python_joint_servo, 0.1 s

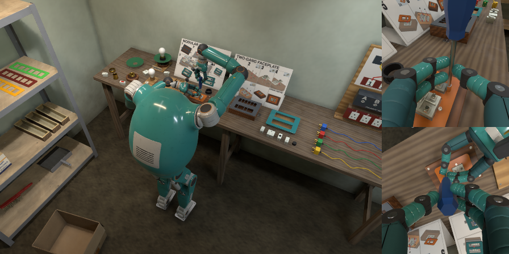R joints 116 37 -73 91 104 -92 10, 452 22 1037, 0 4 -100, 36 93 4, 15, tips 0 -16 146, 12 14 146, -12 16 147. L joints 29 35 -16 120 73 -51 58, 458 37 915, 37 -87 -33, -92 -39 -1, 3, tips 0 17 145, 12 -2 146, -12 -3 145. Torso joints 450. Base. Camera -874 -666 2171, 59 34 -73, 50 -87 0
right.servo_j([2.016, 0.649, -1.269, 1.581, 1.812, -1.605, 0.178])
right.gripper.move(0.015)
right.move_thumb(0.000, -0.016, 0.146)
right.move_index(0.012, 0.014, 0.146)
right.move_middle(-0.012, 0.016, 0.147)
left.servo_j([0.501, 0.615, -0.282, 2.087, 1.282, -0.894, 1.018])
left.gripper.move(0.003)
left.move_thumb(0.000, 0.017, 0.145)
left.move_index(0.012, -0.002, 0.146)
left.move_middle(-0.012, -0.003, 0.145)
torso.move(0.450)
base.move(0.000, 0.000, 0.000)

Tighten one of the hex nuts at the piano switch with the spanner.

right.servo_j([2.015, 0.649, -1.270, 1.580, 1.812, -1.604, 0.178])
right.gripper.move(0.000)
right.move_thumb(0.000, -0.004, 0.141)
right.move_index(0.012, 0.006, 0.143)
right.move_middle(-0.012, 0.004, 0.142)
left.servo_j([0.502, 0.615, -0.281, 2.083, 1.282, -0.892, 1.015])
left.gripper.move(0.000)
left.move_thumb(0.000, 0.010, 0.143)
left.move_index(0.012, 0.001, 0.144)
left.move_middle(-0.012, -0.003, 0.144)
